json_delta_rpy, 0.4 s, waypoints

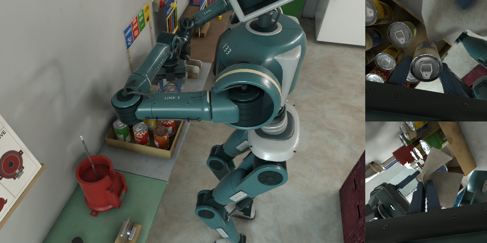R 351 -137 974, 7 90 -44, -37 -39 -84, 5. L 331 -31 955, 1 0 -100, -94 -35 -1, 53. Base. Camera 50 829 1692, 19 -68 -71, -97 -24 -3

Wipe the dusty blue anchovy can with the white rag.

{"right": {"position": {"x": 6.7, "y": 30.3, "z": 2.9}, "rotation": {"roll": 8.9, "pitch": -1.7, "yaw": -2.9}, "grip": 0.06}, "left": {"position": {"x": 36.9, "y": -4.8, "z": 52.2}, "rotation": {"roll": 0.0, "pitch": 0.0, "yaw": -3.8}, "grip": 0.38}}
